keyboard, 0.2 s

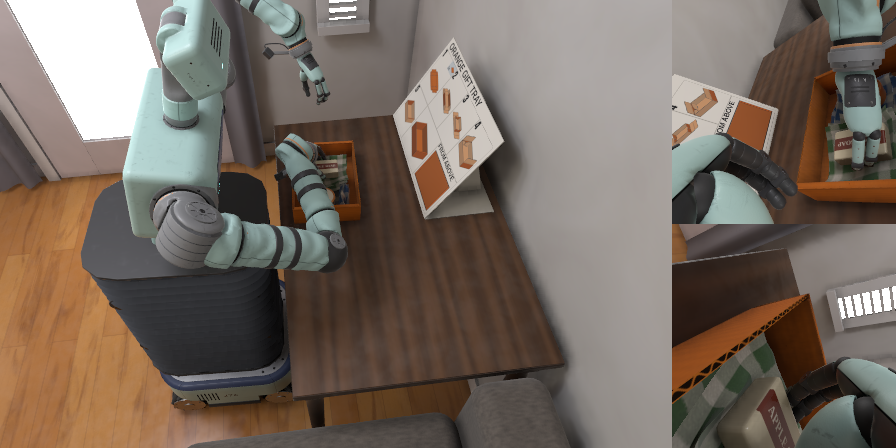R -48 1029 986, 46 89 4, -9 0 100, 47, tips 13 9 105, 17 69 106, 3 69 106. L -69 886 1119, 0 100 0, -73 0 68, 32, tips 12 -17 105, 18 -62 106, 3 -61 106. Base. Camera 1063, -1 79 61, 100 1 0

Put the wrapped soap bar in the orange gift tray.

R> f4 x14
